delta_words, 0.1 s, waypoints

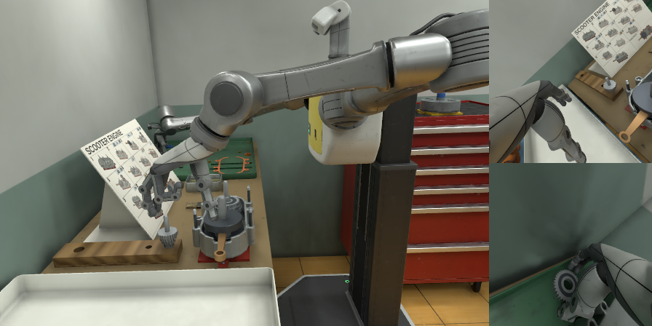R -435 444 1651, -1 100 1, -49 -1 87, 73, tips 11 5 134, 25 94 136, 7 95 135, -11 44 71. L -120 260 565, -1 100 0, 97 1 -25, 101, tips 9 7 134, 25 -110 136, 7 -109 135, -11 -43 71. Base. Camera 1243, -1 30 96, 100 4 0

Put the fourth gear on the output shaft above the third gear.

R down 5 tipaway 0 close 19t501505500i500495500m500494500r500500499 L left 1 away 1 cw 1t500500500i500500500m500500500r500500500 B500500500
